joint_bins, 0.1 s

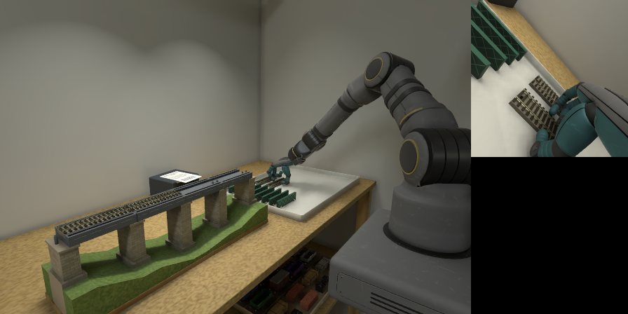R joints 53 47 24 92 52 14 -90, 551 -242 847, 12 0 -99, 99 0 12, 15, tips 14 19 91, 14 58 92, 5 36 59. Torso joints 539. Base. Camera 6 622 1181, 64 -74 -23, -76 -65 -1

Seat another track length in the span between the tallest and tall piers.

125 122 125 130 127 131 133 1 128 128 128 128 128 128 128 128 128 128 128 128 128
